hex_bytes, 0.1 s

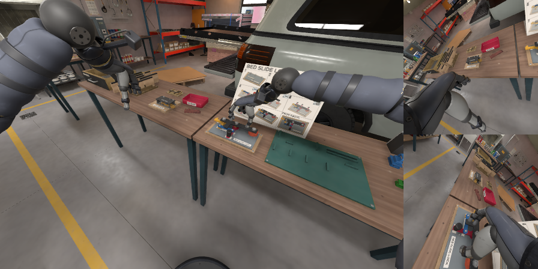R 162 334 471, 0 100 2, -69 -2 72, 60, tips 15 9 124, 24 84 125, 6 84 125, -10 40 66, -21 40 59. L -235 205 426, 0 100 0, 6 0 -100, 96, tips 15 12 123, 21 -106 124, 4 -106 125, -13 -107 122, -28 -104 102. Base. Camera 453, 0 66 75, 100 0 0

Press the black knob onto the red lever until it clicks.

7A07367D08058078815FC8008008008008008008008008008008008007FB7F280A800800800800800800000800800800800800800800800800800800800800800800800800800
